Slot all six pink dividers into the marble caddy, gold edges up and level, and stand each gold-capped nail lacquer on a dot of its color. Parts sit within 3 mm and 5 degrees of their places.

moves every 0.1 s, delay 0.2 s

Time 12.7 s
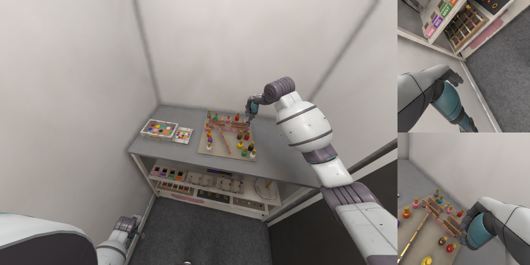C544 R573617405500600500498500600013t522542653i530575654m506575654e618611285 L395763285467584457497454411119t522514652i530370654m506370654e407644188 E508545

L506528484
L502509494500501499500
L500500500
hold
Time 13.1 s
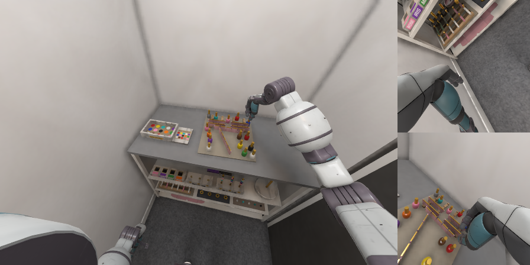C544 R573617405500600500498500600013t522542653i530575654m506575654e618611285 L398775278468584456494452412119t522514652i530370654m506370654e409646190 E508545

L501503499
L505520490499501499500
L510538480498503498500
L513547474498504498500
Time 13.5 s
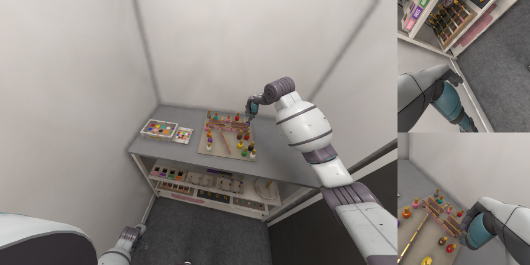C544 R573617405500600500498500600013t522542653i530575654m506575654e618611285 L399778277468584456493452413119t522514652i530370654m506370654e409646191 E508545

L514548474498504497500
L514547473498504497500
L514546474499505497500
L514547475500506497500
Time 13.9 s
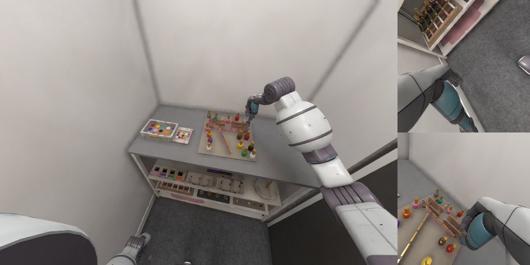C544 R573617405500600500498500600013t522542653i530575654m506575654e618611285 L404798265469584455486449415119t522514652i530370654m506370654e414650197 E508545

L512544477500506498500
L507527486500504498500
L503509495
hold
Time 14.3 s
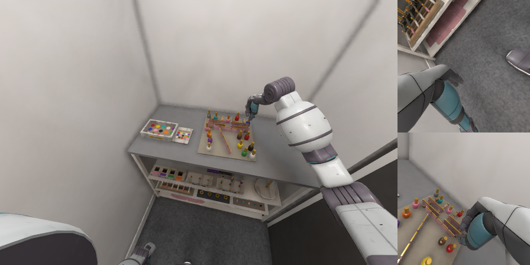C544 R573617404500600500498500600013t522542653i530575654m506575654e618611285 L409815256468584457478449417119t522514652i530370654m506370654e419654208 E508545

hold
hold
Re489509501
Re476519502
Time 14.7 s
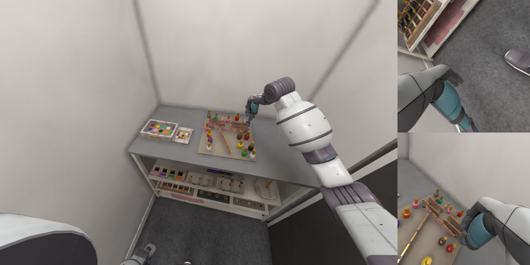C544 R573617405500600500498500600013t522542653i530575654m506575654e618611285 L408815256468584457478449417119t522514652i530370654m506370654e418654208 E508545

Re469523503
Re467522504
Re465521504
Re464519505
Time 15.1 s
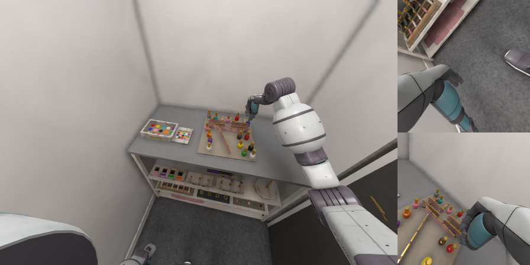C544 R573617405499600500498500600013t522542653i530575654m506575654e607620286 L408815256468584457478449417119t522514652i530370654m506370654e418654208 E508545

Re464517505
Re463515506
Re462513506
Re461511506
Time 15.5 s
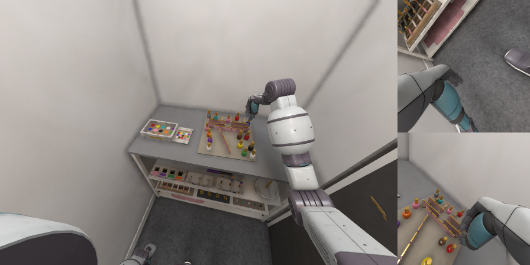C544 R573617405499600500498500600013t522542653i530575654m506575654e592627287 L408815256468584457478449417119t522514652i530370654m506370654e418654208 E508545

Re460509507
R499500500e460507507
R499501500e464505506
Re478502504
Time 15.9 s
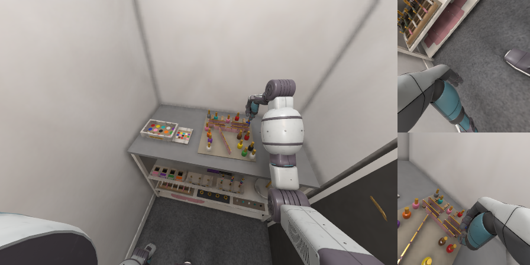C544 R573617405499600500498500600013t522542653i530575654m506575654e575632290 L408815256468584457478449417119t522514652i530370654m506370654e418654208 E508545

hold
hold
hold
hold
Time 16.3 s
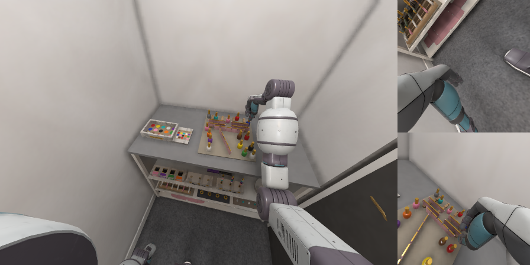C544 R573617405500600500498500600013t522542653i530575654m506575654e570632291 L408815256468584457478449417119t522514652i530370654m506370654e418654208 E508545

hold
R501500499
R504500498 B500501502
R507500497500501500500 B500501504
R508500497 B501502506
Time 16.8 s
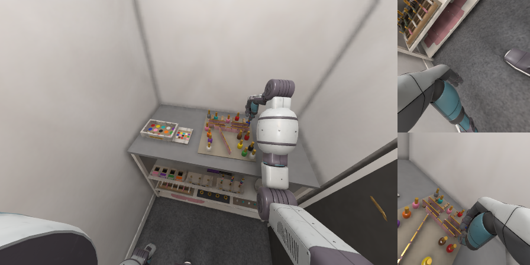C544 R573617404500600500498500600013t522542653i530575654m506575654e570632291 L408815256468584457478449417119t522514652i530370654m506370654e418654208 E508545

R510500496500501500500 B501502507
R512500495500502500500 B501503508
R515500493499502500500 B501503510
R518500491500502500500 B501504511
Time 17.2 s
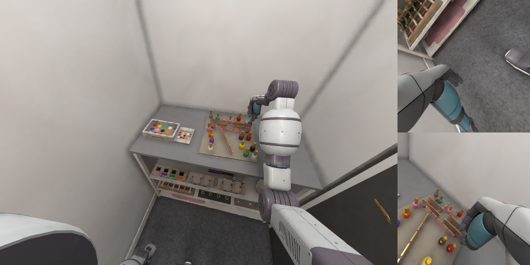C544 R578617403500600500500500600013t522542653i530575654m506575654e572633290 L408815256468584457478449417119t522514652i530370654m506370654e418654208 E508545

R520500490500503500500 B501504513
R522500489500503500500 B502504514
R523499488500503500500 B502505515
R525501487499503500500 B502505516
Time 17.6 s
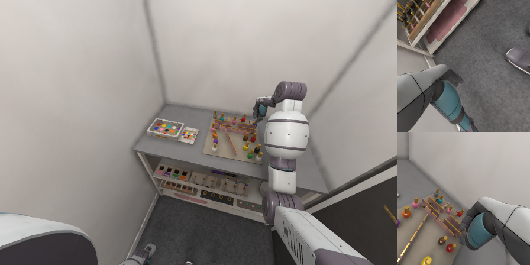C544 R585617399500600500504500600013t522542653i530575654m506575654e576634287 L408815256468584457478449417119t522514652i530370654m506370654e418654208 E508545

R527501485499504500500 B502506518
R528499484500504500500 B502506520
R530499483500504500500 B502507520
R530500482500504500500 B502507521
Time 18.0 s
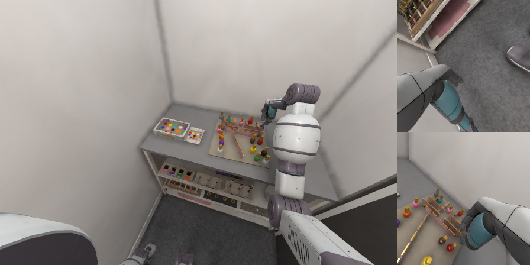C544 R596617393500600500509500600013t522542653i530575654m506575654e580635283 L408815256468584457478449417119t522514652i530370654m506370654e418654208 E508545

R532500480500504500500e511504488 B502507522
R532500479500504500500 B502507523
R533500478499505500500 B503507523
R533500477499505499500 B503508523
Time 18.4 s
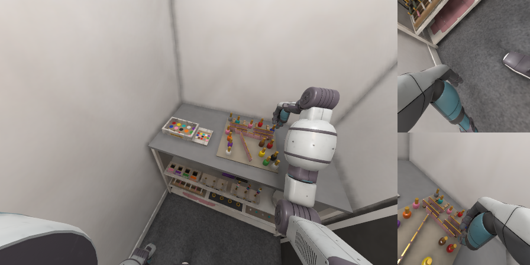C544 R609617385500600500514500599013t522542653i530575654m506575654e585637278 L408815256468584457478449417119t522514652i530370654m506370654e418654208 E508545

R534500476500505499500 B503508524
R534501475500505500500 B502508525
R533500474500505500500 B502508525
R534499473500505500500 B503508525
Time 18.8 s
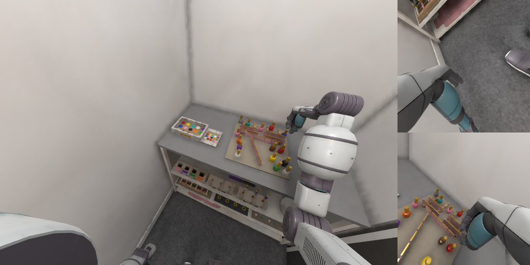C544 R623617375500600500522500598013t522542653i530575654m506575654e592638271 L408815256468584457478449417119t522514652i530370654m506370654e418654207 E508545

R533500472499505500500 B503508526
R533500472499505500500e511502485 B503508526
R532501471500505500500 B503508525
R531500471500505500500 B503508525
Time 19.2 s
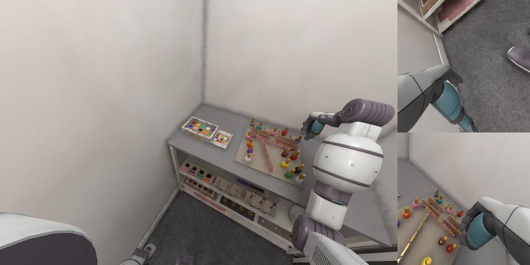C544 R637617363500600500529500596013t522542653i530575654m506575654e597639265 L408815256468584457478449417119t522514652i530370654m506370654e418654208 E508545

R530499471500505500500 B502508525
R529500471500505500500 B502508524
R528500470499505500500 B502508523
R527500471499505500500 B503508523
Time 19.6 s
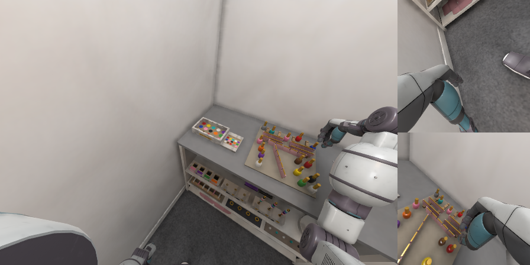C544 R650617351500600501536500593013t522542653i530575654m506575654e601640257 L408815256468584457478449417119t522514652i530370654m506370654e418654208 E508545

R525500472500505500500 B503507523
R523500473500504500500 B502507522
R523500473499504499500 B502507521
R522499473499504499500e505501488 B502506520
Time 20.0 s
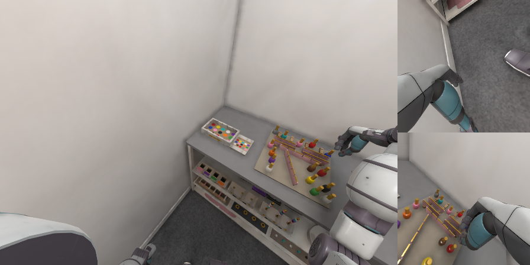C544 R661617338499600501542500591013t522542653i530575654m506575654e605641250 L409815256468584457478449417119t522514652i530370654m506370654e418654208 E508545

R519500474500504500500 B502506519
R518500477500503500500 B502506518
R517500478500503500500 B502505516
R515500480500503500500 B502505515
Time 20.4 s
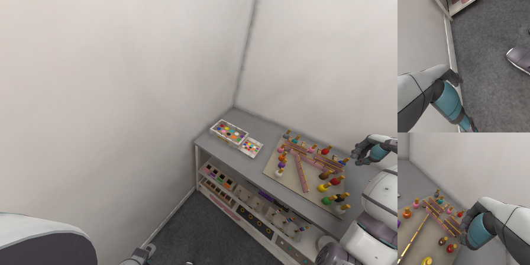C544 R670617327500600500547500588013t522542653i530575654m506575654e607641245 L408815256468584457478449417119t522514652i530370654m506370654e418654208 E508545

R514501481500503500500 B501504514
R512500483499503500500 B501504513
R511500484 B501503511
R510500486500502500500 B501503509
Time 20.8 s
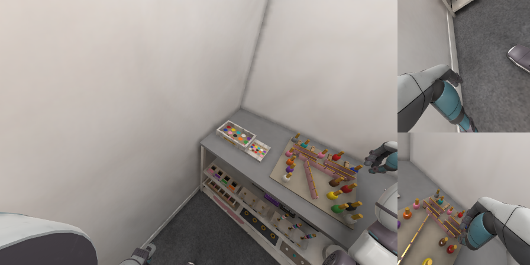C544 R676617319500600501551500586013t522542653i530575654m506575654e609641240 L408815256468584457478449417119t522514652i530370654m506370654e418654208 E508545

R508500489500502500500 B501503508
R505500491 B501502507
R504500493 B501502505
R503500496500501500500 B500501503
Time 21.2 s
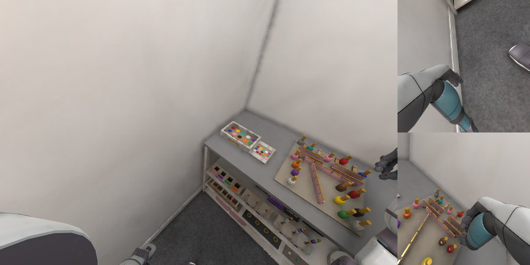C544 R680617313500600500553500585013t522542653i530575654m506575654e610641238 L408815256468584457478449417119t522514652i530370654m506370654e418654208 E508545

R502500498
hold
hold
hold
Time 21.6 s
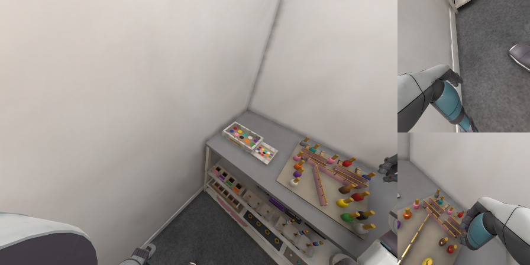C544 R681617312500600500554500584013t522542653i530575654m506575654e610641237 L408815256468584457478449417119t522514652i530370654m506370654e418654208 E508545

hold
E492501
E468503
E435506
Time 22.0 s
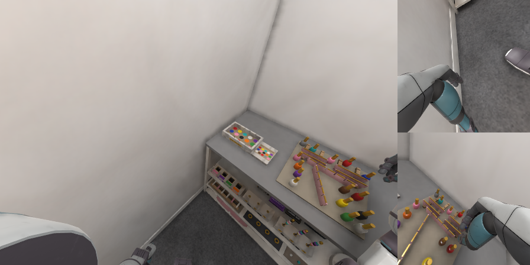C544 R681617312500600500554500584013t522542653i530575654m506575654e610641237 L408815256468584457478449417119t522514652i530370654m506370654e418654208 E508545

E403508
E384510
E383510
E402508
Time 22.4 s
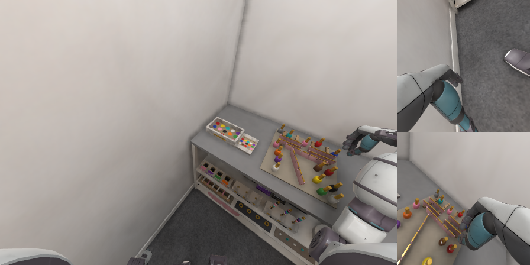C546 R653617359500600500529500596013t522542653i530575654m506575654e605641267 L405815232481584450501449414119t522514652i530370654m506370654e428654188 E492547

E436505
hold
hold
hold
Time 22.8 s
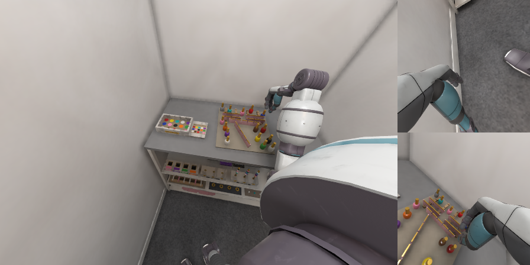C547 R593616409500600500491500600013t522542653i530575654m506575654e583640306 L412814197502584446534449421119t522514652i530370654m506370654e450653165 E470549

hold
hold
hold
R495501496500507500500
R490502493500515500500
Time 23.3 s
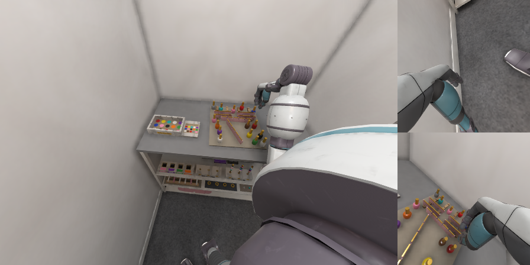C548 R588616411500600500488500599013t522542653i530575654m506575654e582640308 L413814194503584447536449422119t522514652i530370654m506370654e452653164 E468549

R486506490500519500500
R486509490500520500500
R485512490500520499500
R486513490500520499500
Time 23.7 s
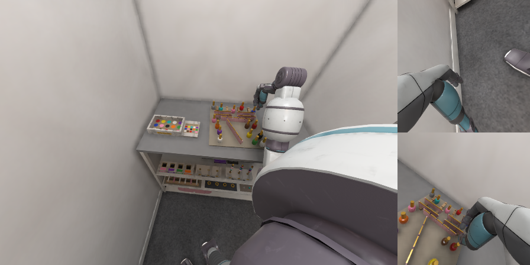C548 R584618408499600500509500600013t522542653i530575654m506575654e574644304 L413814195503584447536449422119t522514652i530370654m506370654e452653164 E468549

R486514490500520499500
R486514491500519500500
R486515491499519500500
R485515490499520500500
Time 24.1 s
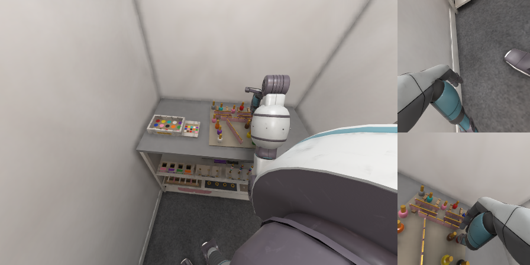C548 R578623404500600501538500593013t522542653i530575654m506575654e565649299 L413814194503584446536449422119t522514652i530370654m506370654e452653164 E468549

R485516490500520499500
R486517490500520499500
R486518490499520499500
R486518491499520500500
